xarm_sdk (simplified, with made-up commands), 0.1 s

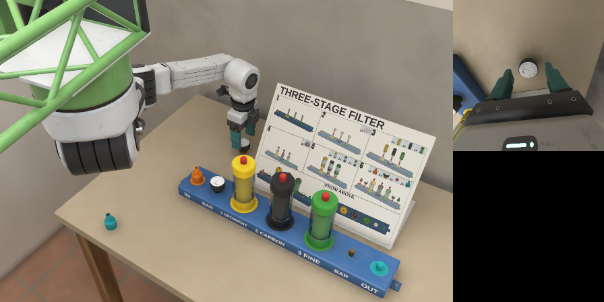R 909 34 51, 0 0 -100, 99 -13 0, 66. Base. Camera -73 -448 1002, 65 36 -68, 46 -89 -3
arm.set_servo_cartesian([908.6, 34.0, 51.1, -180.0, 0.0, 82.7])
arm.set_gripper_position(594)
base.move(0.0, 0.0, 0.0)

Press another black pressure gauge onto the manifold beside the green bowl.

arm.set_servo_cartesian([908.8, 34.0, 29.7, -180.0, -0.1, 82.7])
base.move(-0.1, -0.2, 0.0)
